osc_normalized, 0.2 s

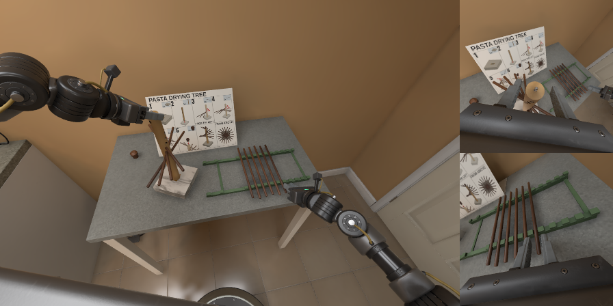R 589 -182 54, 71 39 -58, 32 -92 -22, 21. L 575 320 392, 70 -33 -64, -43 -90 0, 58. Base. Head 8 48. Camera 128 11 746, 66 9 -74, 14 -99 0

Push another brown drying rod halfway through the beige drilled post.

[0.033, 0.029, -0.044, 0.000, 0.000, 0.000, 0.62, -0.008, 0.012, 0.000, 0.000, 0.000, 0.000, -0.06, 0.000, 0.000, 0.000, 0.000, 0.000]
